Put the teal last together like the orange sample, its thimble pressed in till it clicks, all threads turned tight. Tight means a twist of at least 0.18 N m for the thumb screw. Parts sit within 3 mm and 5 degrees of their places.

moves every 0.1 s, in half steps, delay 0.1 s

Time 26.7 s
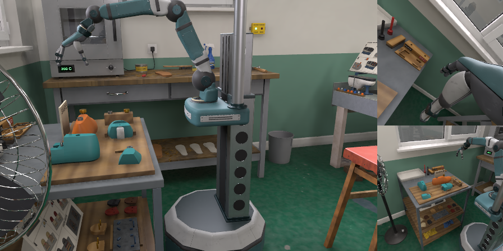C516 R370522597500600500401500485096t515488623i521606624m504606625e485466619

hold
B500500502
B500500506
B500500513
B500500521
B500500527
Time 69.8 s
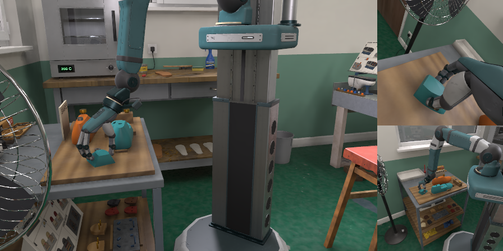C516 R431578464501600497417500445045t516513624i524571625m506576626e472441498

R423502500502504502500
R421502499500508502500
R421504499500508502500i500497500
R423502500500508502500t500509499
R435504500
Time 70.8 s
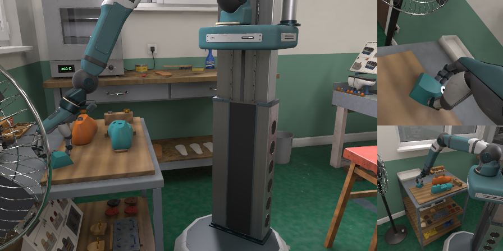C516 R400578463500600501414500449044t514514624i525571625m506574625e466452505

R496504501491514496500
R491504502481528490500
R491504502480532490500
R493504503479530492500t502508500i499495500
R496504501487520495500
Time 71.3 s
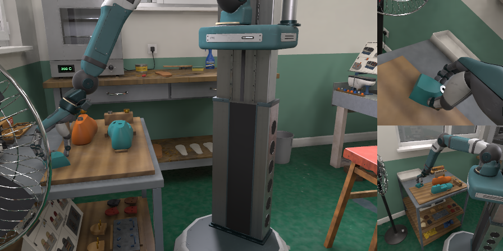C516 R399578463504599489406500466044t514514624i525570625m507575625e465453506

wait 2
Rt502506500i499497500
Rt501502500i500499500m500499500
Rt500499500i500501500m500501500
Rt500497500i500503500m500504500
Rt500495500i500506500m500506500
Rt501488500i500521499m500512501
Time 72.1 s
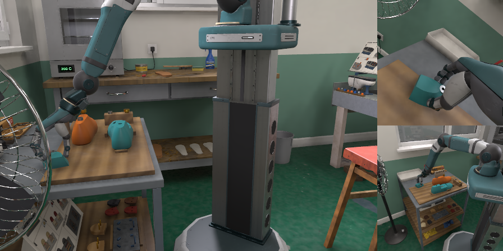C516 R398578463505599485404500471047t514512624i525571626m507576625e465454506

Ri499518499
Rt501497500i499511499m500506500
R500500500500500498500t501503500i499501500
R499500496510494490500
R498500491518488481500
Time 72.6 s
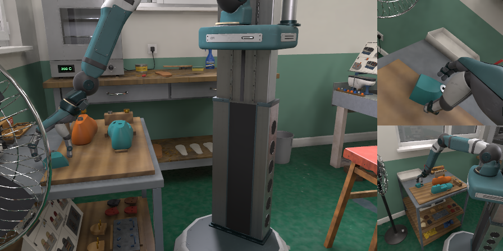C516 R399579463505599485404501471070t515503625i524589625m507587625e465454506

R496502491523484478500i500499500
R496502491523484478500
R496502489521484477500
R498502489521484475500
R498504489519484477500
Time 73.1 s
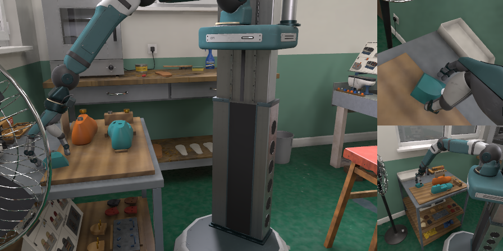C516 R398579461525597505411525461068t515505625i524588626m507587625e466461505

R498504491516484479500
R501502494511488484500
R502498498
hold
hold
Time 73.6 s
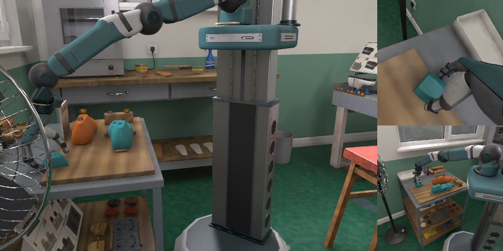C516 R399580460538590521422544456068t515505625i524588626m507588625e468481505

R500500500500500500500
hold
R500500500
R498504500
hold
R500504500
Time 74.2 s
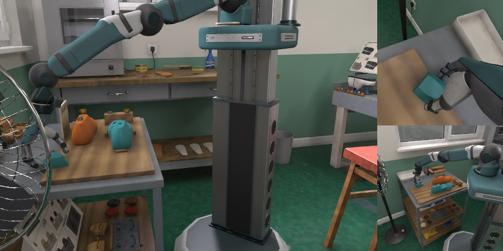C516 R399580460538590521422544456068t515505625i524588626m507588625e468482505

hold
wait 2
Rt500504500i500496500m500495500
hold
Ri500496500m500495500
Rt500504500i500496500m500495500
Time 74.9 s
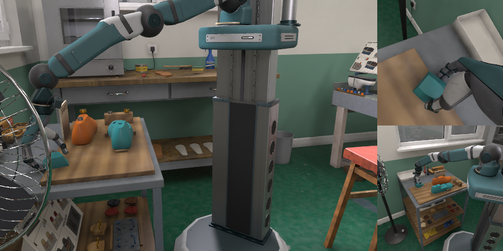C516 R399580460538590521422544456062t515508625i524585626m507584625e469483505

Ri500496500m500501500
Rt500504500i500495500m500501500
Rt500499500i500495500
Rt500502500i500499500m500498500
Rt500507499i500498499m500496499
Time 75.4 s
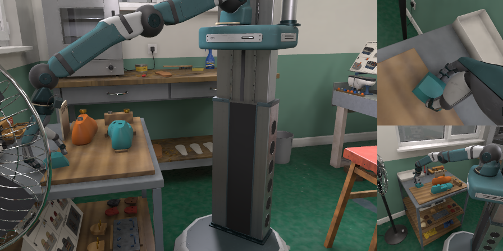C516 R399580460538590521422544456057t515510625i524580626m507583625e469483505

Rt501513499i500496499m500494499
R500498500
R500496500t501512499i499493500m500493499
R500492500
R500488500t500512499
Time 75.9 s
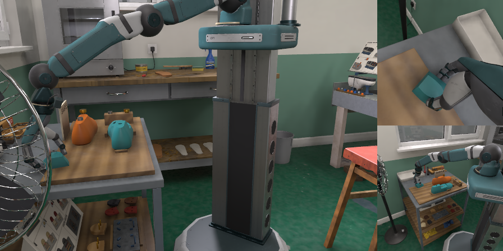C516 R399580460538590521422544456054t516512624i524580625m507581625e469482505

R502486500
R500490500
R500496500
hold
R500498500
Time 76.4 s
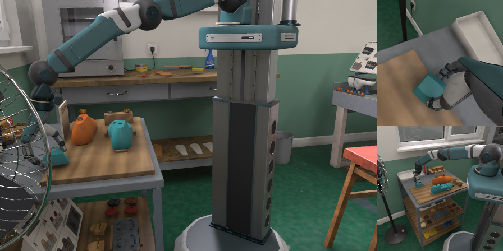C516 R399578460538590521422544456054t515512624i523580626m507581625e468478505

hold
R500498500
R500490500
R500478500
R500458500
R500440500
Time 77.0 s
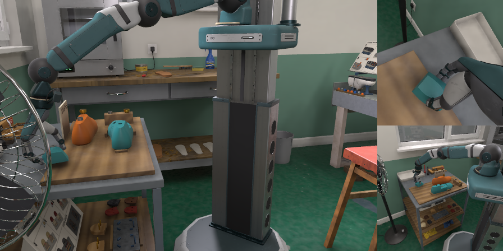C516 R399576460538590521422544456054t515512624i523580626m507581625e467474504

R500430502
R503432505
R508434514500502498500
R516440525
R531452553500504500500
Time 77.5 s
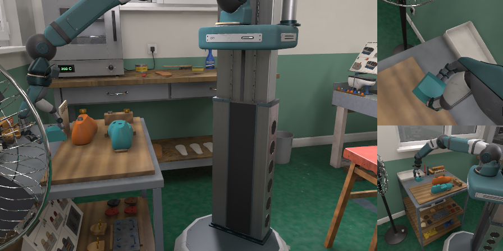C516 R399559461538590521421544456054t515512624i523580626m507581625e466453504

R546468578500506500500
R554484592500508498500
R556496592503510496500
R555500594503510496500
R553500594500510498500
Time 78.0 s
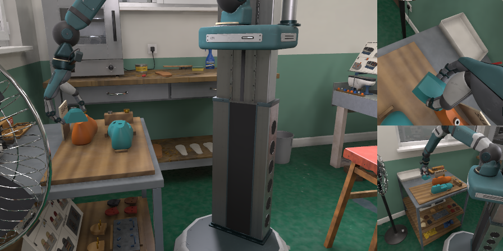C516 R411551481540590518419544462054t515512624i523580626m507581625e468428513

R555500596500512498500
R555500596500512498500
R553500596500514498500
R552502591500514498500
R546516580500512498500
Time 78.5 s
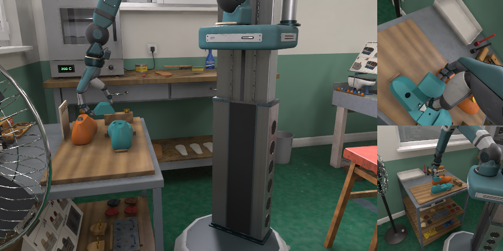C516 R426551506542590514415544472054t515512624i523580626m507581625e471415524

R535534564500510498500
R518552536500506498500
R506556513
R499536504
R502512502
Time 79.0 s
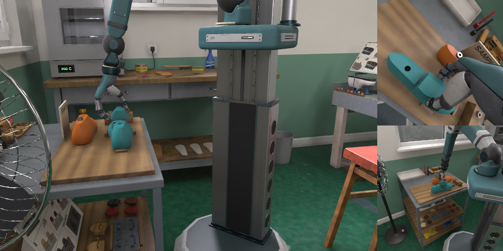C516 R434561519544589511413545479054t515512624i523580626m507581625e467419530

hold
hold
R501504496500502502500
R501508494
R503512494
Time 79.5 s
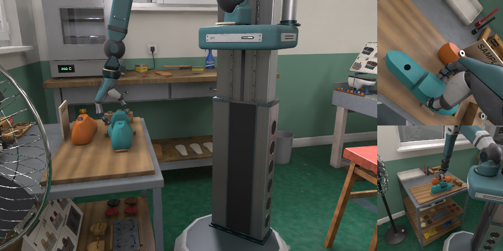C516 R434563519543590511413545479054t515512624i523580626m507581625e466421530

R503514496500500502500
R502512498499500504500
R502508498499500508500
R502508500498500512500
R504508501498500512500t501509499i500495499m499495499
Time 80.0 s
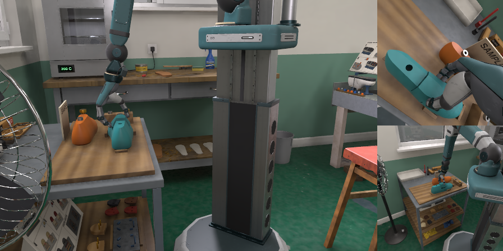C516 R435566518540591510412541479054t515512624i523580626m507581625e465423529

Rt500503500i500498500m500499500
R502502500500500502500t500499500i500502500m500502500
Rt500498500i500504500m500504500
Rt500496500i500506500m500507501
Rt500491500i500510500m500512501
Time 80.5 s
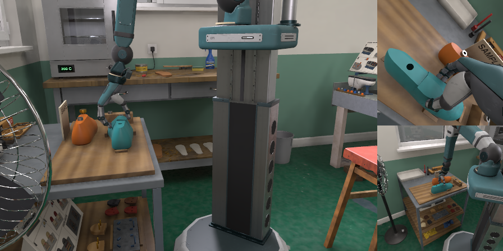C516 R435567518535593509409536478057t516509624i524581625m507581624e465423529

Rt500494500m500508501
Rm500504500
Ri500501500
R496500499
hold
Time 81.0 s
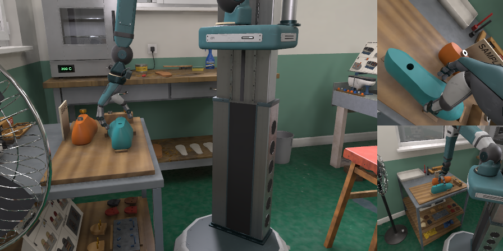C516 R435567518535593509409536478074t516503624i524591625m507591625e465423529

R498500500
hold
R500500500
hold
R500498500
R500486500
R500470500
R500450500
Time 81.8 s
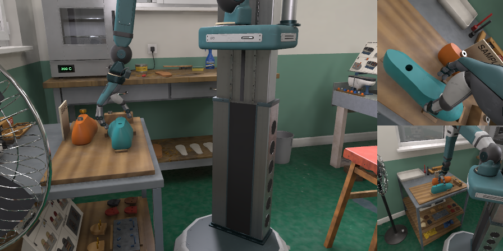C516 R434566518535593509409536478074t516502624i524591626m507591625e465422529

R500440500
R500458500
hold
R500500500
hold
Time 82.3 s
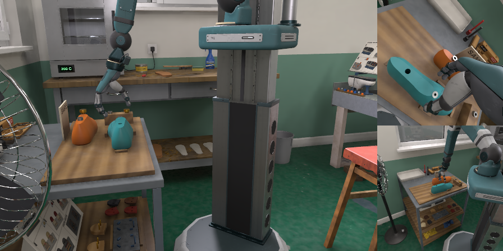C516 R434556518535593509409536478074t516502624i524591626m507591625e470413530

hold
Rt499499500i499502500m499494499
Rt500494500i497507500m498474490
Rt500489499i494512499m499460472
Rt500488499i493512498m500463457
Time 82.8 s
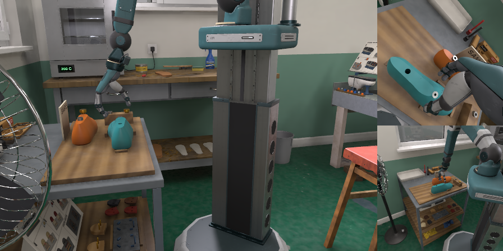C516 R434556518535593509409536478072t515501624i522593626m505582623e470414530

Rt500491498m503479465
Rt500495499
Rm500498493
Rm500499494
hold
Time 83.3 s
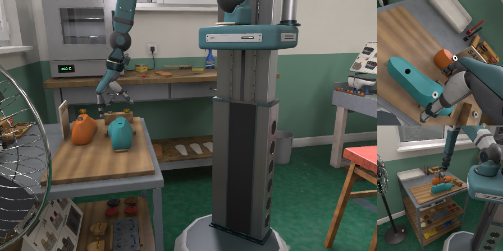C516 R434556518535593509409536478072t515488623i516605624m506544579e470414530

hold
hold
hold
R499500506499498504500t500501501i500498501
R489502537504486519500t500512502i500482502
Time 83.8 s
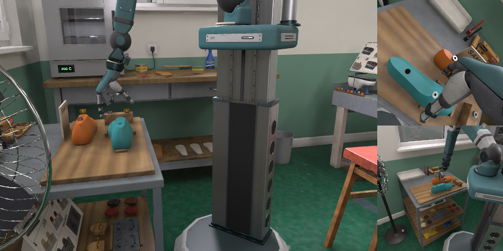C516 R434556518535593509409536478072t515487623i516605624m506543574e470414530

R477504569510472534500t500513502i500483502
R473506587516466544500t500514501i500487500
R473508589522466545500i500491499
R474510585528468544500i500490500
R474510585533472543500t500503498i500488500
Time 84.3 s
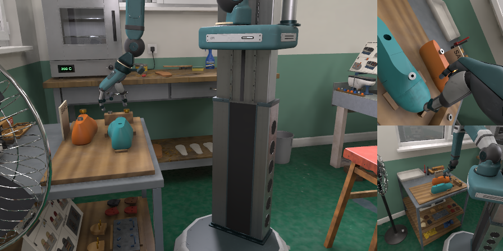C516 R427558538498596527410510457045t515504625i516584625m506543574e467415539

R474512585537474540500t500509499i500488500
R476512583540476538500t500511500i500495500
R474514581544480537500t500512500i500496500
R475518577544484535500t500511500
R480532561538490527500t500499500i500497500
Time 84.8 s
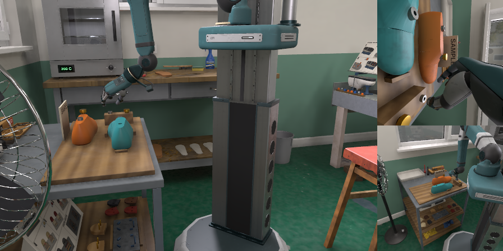C516 R418560560458574553421499439027t515516624i516572626m506543574e461428551

R488544542527494517500t500503500i500493499m500500499
R494534521515498509500t500499500i500499500m500501500
Rt500506499i500496499m500500499
Rt500504500i500503500m500500501
R502500500500500500500t500504500i500498500m500499500
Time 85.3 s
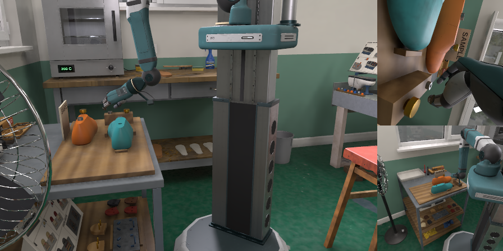C516 R415566568448559562424500435020t515521624i516568625m506544573e457444557

R500502500t500506499i500495499m500500498
R500510500t499501500i499502500m500501500
R502516500m500501501
R502520500t500498501m500500502
R500518500
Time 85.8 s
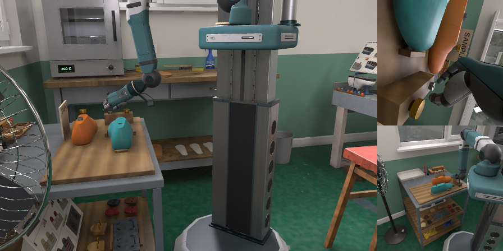C516 R416568568448559562424500435018t515524624i515570625m506544574e456445557

R500512500
hold
hold
Rt500506500i500496500
hold
Rt501507500i500496500
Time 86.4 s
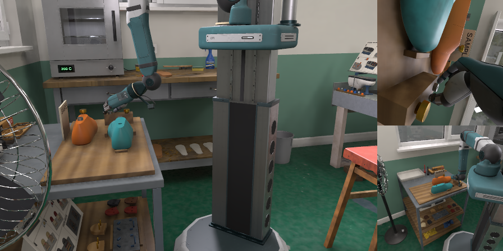C516 R416570568448559562424500435018t515524625i515570625m506543575e456448557

Rt501505500i500496500
Rt501505500i500496500
Rt500505500i500496500
Rt500506500i500496500
Rt500501499i500495500
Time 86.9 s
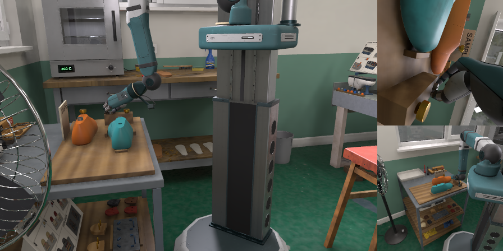C516 R416570568448559562424500435007t515532625i515564625m506543574e456448557

Rt501504498i500497499m500500499
Rt501508497i501493497m500500497
Rt501510497i501492497
Rt501506499i501496499m500500497
Rt501505499i501497499m500500497
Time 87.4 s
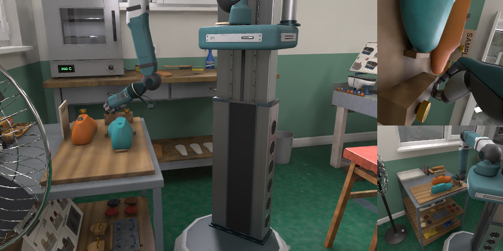C516 R416571568448559562424500435005t515533624i515562625m506544572e456448557

Rm500500497
Rm500500497
Ri500496499m500500497
R500494498
R500484500
